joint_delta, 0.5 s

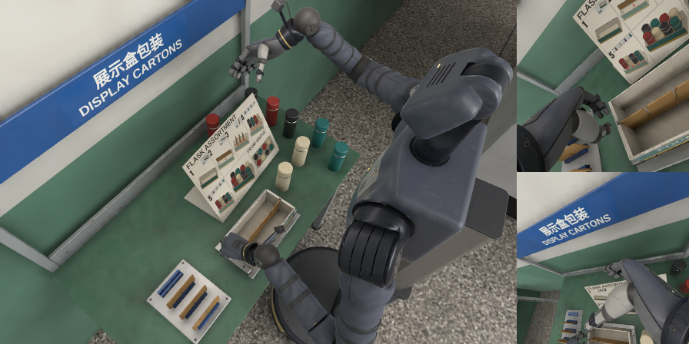R joints 55 41 -26 112 -110 83 -86, 556 -126 1348, 4 86 -51, 89 -26 -37, 96, tips 15 -12 123, 21 106 124, 4 106 125, -13 107 122, -28 104 102. L joints -21 24 -12 122 2 -54 19, 393 218 931, 11 2 -99, -99 13 -11, 14, tips 15 -32 124, 24 -62 125, 6 -62 125, -10 -41 66, -22 -39 59. Torso joints 896. Base. Camera 178 531 2024, 23 -48 -85, -87 -49 4

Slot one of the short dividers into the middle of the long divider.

L503584561443462526458500t500500500i500500500m500501500r500500500l500500500 B500500500
